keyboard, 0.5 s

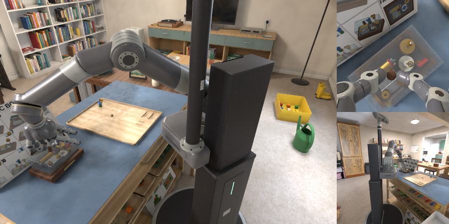R -524 640 730, -16 93 32, 89 0 45, 17, tips 0 -24 175, 30 112 167, 0 16 176, -30 115 165. Base. Camera 1566, 0 54 84, 100 0 0

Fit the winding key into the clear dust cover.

> d11 r37 w94 k8 q7 j6 x1 thumb 0 5 0 index 0 3 -3 middle 0 -5 -1 ring 0 3 -3
